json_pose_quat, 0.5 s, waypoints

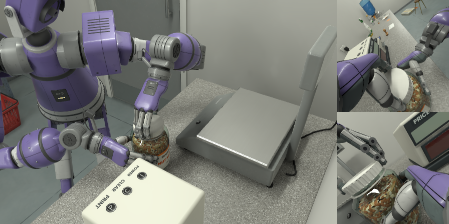R 346 281 78, -29 89 -35, 95 31 -1, 96, tips 17 -17 121, 21 102 124, 3 102 125, -13 99 122. L 337 295 169, -1 1 -100, -81 59 2, 83, tips 17 -1 125, 22 -100 126, 4 -98 126, -12 -96 122. Camera 1013 260 735, -78 11 -62, 17 98 -4
{"right": {"position": [0.346, 0.281, 0.078], "rotation": [0.463, -0.484, -0.663, -0.334], "gripper": 0.096, "thumb": [0.017, -0.017, 0.121], "index": [0.021, 0.102, 0.124], "middle": [0.003, 0.102, 0.125], "ring": [-0.013, 0.099, 0.122]}, "left": {"position": [0.337, 0.295, 0.169], "rotation": [0.003, 0.454, -0.891, -0.008], "gripper": 0.083, "thumb": [0.017, -0.001, 0.125], "index": [0.022, -0.100, 0.126], "middle": [0.004, -0.098, 0.126], "ring": [-0.012, -0.096, 0.122]}}

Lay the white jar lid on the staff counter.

{"right": {"position": [0.344, 0.282, 0.079], "rotation": [0.463, -0.481, -0.663, -0.338], "gripper": 0.090, "thumb": [0.013, 0.012, 0.125], "index": [0.020, 0.068, 0.125], "middle": [0.004, 0.081, 0.125], "ring": [-0.012, 0.092, 0.123]}, "left": {"position": [0.339, 0.296, 0.173], "rotation": [-0.003, 0.537, -0.844, -0.002], "gripper": 0.068, "thumb": [0.016, -0.039, 0.121], "index": [0.020, -0.080, 0.129], "middle": [0.004, -0.086, 0.126]}}
